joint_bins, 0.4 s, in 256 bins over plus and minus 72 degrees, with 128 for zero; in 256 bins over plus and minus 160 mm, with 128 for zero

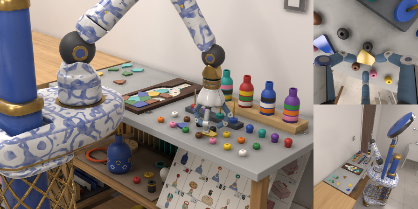R joints 26 40 -21 113 27 32 25, 366 -289 25, 0 1 -100, -3 -100 -1, 48, tips 0 -32 132, 28 15 132, -28 16 133. Torso joints 518. Base. Camera -812 -1275 708, 64 67 -36, 72 -69 0

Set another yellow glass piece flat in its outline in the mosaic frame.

128 129 129 129 129 126 128 86 128 128 128 128 128 128 128 128 128 128 128 128 128
